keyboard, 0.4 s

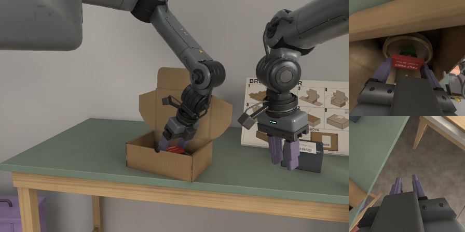R 256 240 604, 23 96 15, 54 0 -84, 30. L -2 312 880, -33 87 38, -75 0 -66, 78. Base. Camera 376, 0 23 97, 100 -2 0

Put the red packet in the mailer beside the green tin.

L> f13 z14
